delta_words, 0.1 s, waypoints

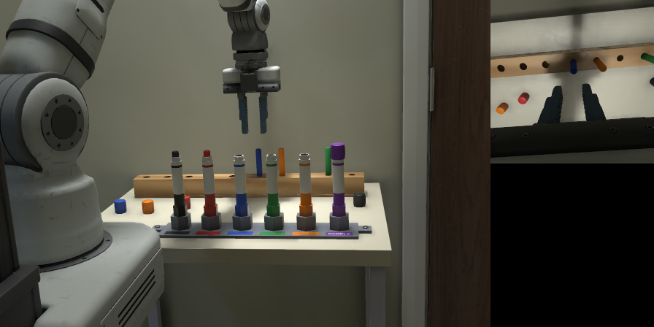R 7 204 1207, 0 100 -1, 99 0 -17, 27. Base. Camera 353, -1 23 97, 100 5 0

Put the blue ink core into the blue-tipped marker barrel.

R right 7 down 12 away 14 tipaway 0 B500500500
